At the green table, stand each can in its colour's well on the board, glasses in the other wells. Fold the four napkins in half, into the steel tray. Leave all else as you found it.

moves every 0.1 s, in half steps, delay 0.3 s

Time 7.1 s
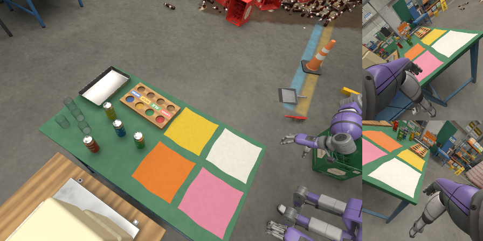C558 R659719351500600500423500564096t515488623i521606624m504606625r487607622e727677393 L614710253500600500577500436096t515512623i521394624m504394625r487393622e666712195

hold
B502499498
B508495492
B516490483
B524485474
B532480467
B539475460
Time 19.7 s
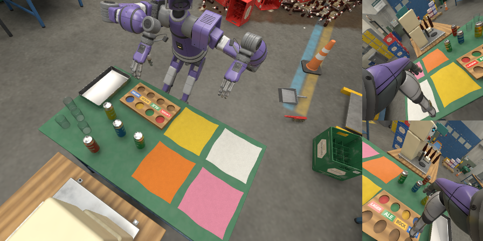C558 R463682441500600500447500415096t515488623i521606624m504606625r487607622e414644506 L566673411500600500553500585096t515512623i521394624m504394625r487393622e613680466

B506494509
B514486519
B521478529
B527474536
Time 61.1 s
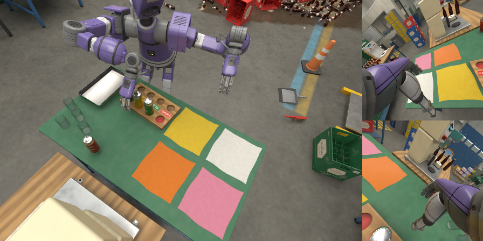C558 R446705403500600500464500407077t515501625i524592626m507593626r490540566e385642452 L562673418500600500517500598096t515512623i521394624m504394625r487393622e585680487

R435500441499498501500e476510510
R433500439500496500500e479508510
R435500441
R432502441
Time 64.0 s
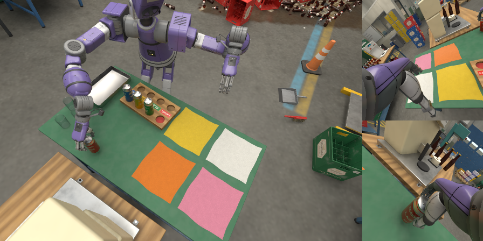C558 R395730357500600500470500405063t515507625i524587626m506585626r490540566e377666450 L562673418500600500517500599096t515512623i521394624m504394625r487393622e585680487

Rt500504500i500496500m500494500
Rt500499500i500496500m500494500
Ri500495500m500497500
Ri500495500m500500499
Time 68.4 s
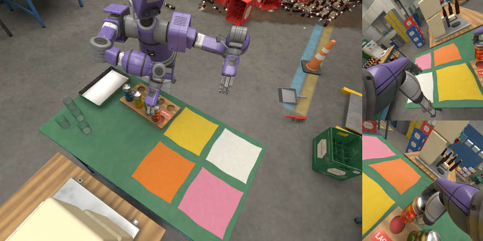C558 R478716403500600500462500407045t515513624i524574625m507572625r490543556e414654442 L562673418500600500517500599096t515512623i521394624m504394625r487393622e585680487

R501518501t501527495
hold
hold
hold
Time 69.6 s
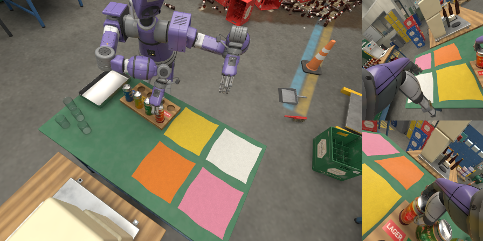C558 R482723407500600500462500407045t515513624i524574625m507572625r490543556e417666441 L562673418500600500517500599096t515512623i521394624m504394625r487393622e585680487

R500510500
R500510500
R500508500
R500506500
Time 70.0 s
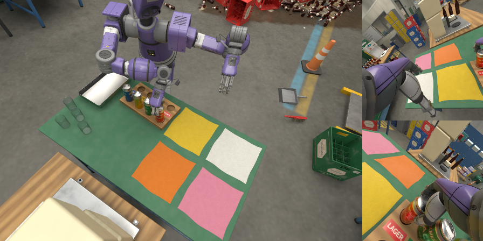C558 R482725407500600500462500407045t515513624i524574625m507572625r490543556e417670441 L562673418500600500517500599096t515512623i521394624m504394625r487393622e585680487

R501506501
R500508503
R500498500
R500498500
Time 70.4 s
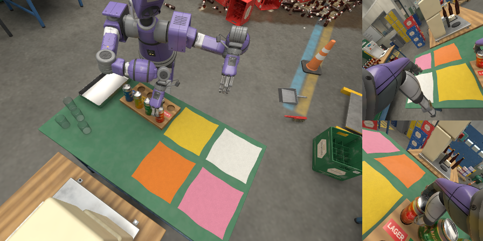C558 R482727407500600500462500407045t514513624i524573625m507572625r490543556e417671441 L562673418500600500517500598096t515512623i521394624m504394625r487393622e585680487

hold
hold
hold
hold
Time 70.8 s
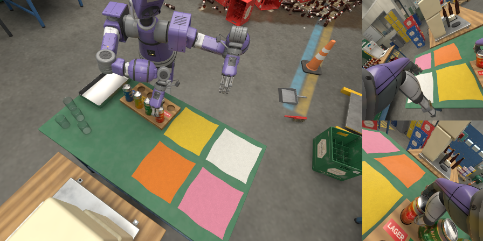C558 R482727407500600500462500407045t514513624i524573625m507572625r490543556e417671441 L562673418500600500517500599096t515512623i521394624m504394625r487393622e585680487

R500500500t502521497i499489498m499491497
Rt501507499i500496499m500497499
Rt500499500i500501500m500501500
Rt500499500i500501500
Rt500499500i500502500m500502500
Rt500499500i500503500m500502500
Rt500496500i500507500m500508500r500499502
Rt501490500i499512500m500514500r500499505
Rt501490500i499514500m500516500r500497506
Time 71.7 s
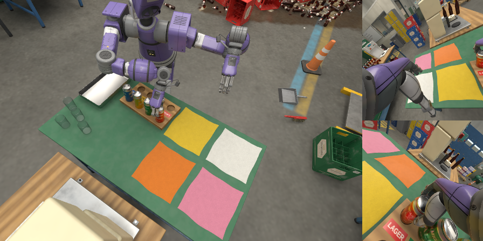C558 R482727407500600500462500407050t514510624i524575625m506573625r490543556e417671441 L562673418500600500517500599096t515512623i521394624m504394625r487393622e585680487

Rt501495500r500498506
Rr500499505
Rt500501500r500500504
R500498500t500501500
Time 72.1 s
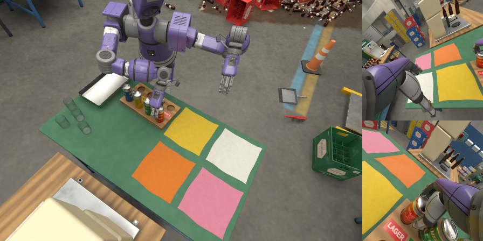C558 R482727407500600500462500407070t515502624i524587626m506587625r490541560e417671441 L562673418500600500517500599096t515512623i521394624m504394625r487393622e585680487

R500482500
R500460500
R497434500
R493416499
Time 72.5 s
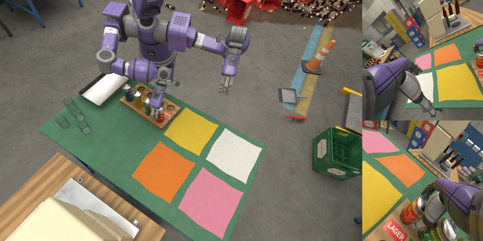C558 R482727407500600500462500407076t515501624i523592625m506592625r490540565e417671441 L562673418500600500517500599096t515512623i521394624m504394625r487393622e585680487

R470426493e473440504
R443446486e448444507
R422472482e431476507
R412494481e419496510
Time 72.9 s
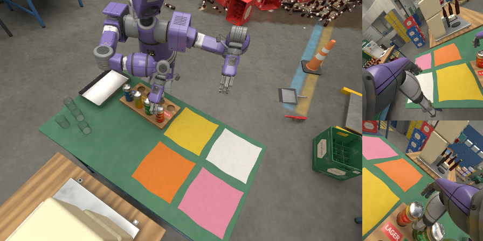C558 R481714407500600500462500407075t515501624i523592625m506592625r490540566e416663441 L562673418500600500517500599096t515512623i521394624m504394625r487393622e585680487

R411504479
R411504479
R408508479
R408508479
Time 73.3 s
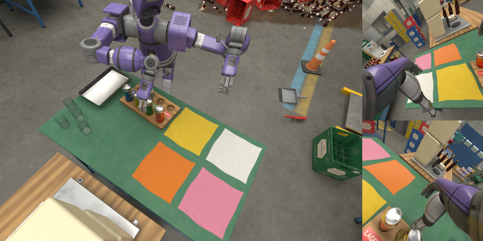C558 R466707404500600500462500407075t515501624i523592625m506592625r490540566e401656443 L562673418499600500517500598096t515512623i521394624m504394625r487393622e585680487

R409508481
R411508482
R408512482
R411512482e439522536
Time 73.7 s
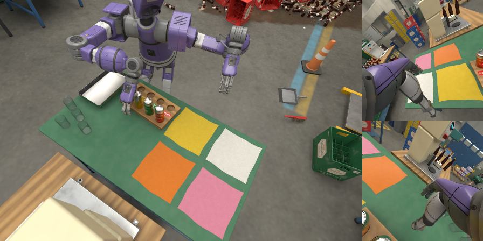C558 R446708399500600500462500407075t515501624i523592625m506592625r490540566e384657448 L562673418499600500517500598096t515512623i521394624m504394625r487393622e585680487

R411512482
R408512482
R408512482
R409514483
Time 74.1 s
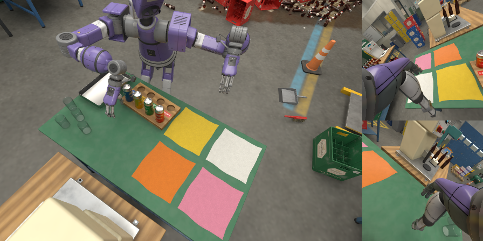C558 R427710396500600500462500407075t515501624i523592625m506592625r490540566e369660456 L562673418500600500517500598096t515512623i521394624m504394625r487393622e585680487

R411512482
R411512482
R409514483
R409516483
